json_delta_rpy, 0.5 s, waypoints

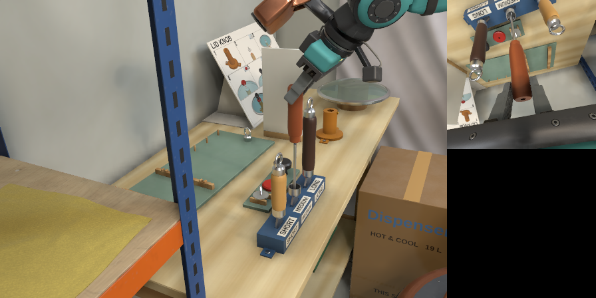R 444 268 277, 58 11 -80, -19 98 -1, 28. Camera -19 897 545, 66 -61 -44, -70 -71 -6

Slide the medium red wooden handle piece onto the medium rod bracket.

{"arm": {"position": {"x": -0.1, "y": 0.1, "z": -59.5}, "grip": 0.00}}
